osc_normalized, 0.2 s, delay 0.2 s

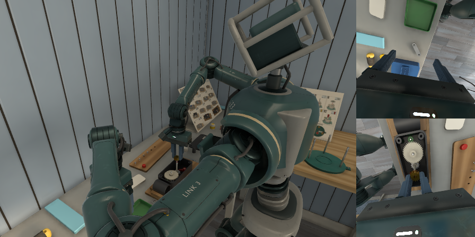R 344 13 967, -1 0 -100, 100 7 -1, 22. L 327 366 1028, 0 0 -100, -100 -1 0, 99. Base. Camera -48 632 1494, 48 -76 -43, -84 -54 1

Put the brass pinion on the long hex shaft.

[0.000, 0.000, -0.033, 0.000, 0.000, 0.000, 1.00, 0.000, 0.000, 0.000, 0.000, 0.000, 0.000, -0.79, 0.000, 0.000, 0.000]
